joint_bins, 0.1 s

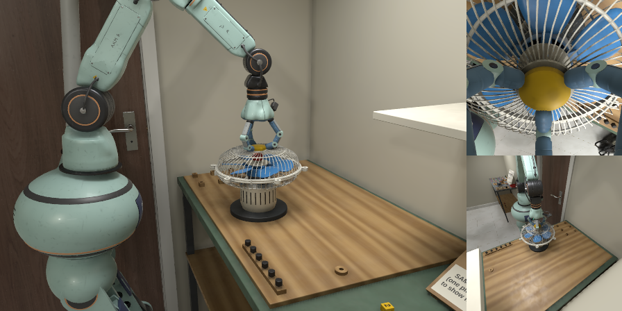R joints 12 20 110 2 45 74, 439 -93 206, -1 1 -100, 5 -100 -1, 43, tips 0 -29 132, 26 14 132, -27 14 132. Torso joints 307. Base. Camera 18 -1115 494, 31 91 -27, 94 -33 -3

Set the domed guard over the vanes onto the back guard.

128 124 126 128 133 128 85 128 126 129 130 129 129 126 129 130 128 128 128 128
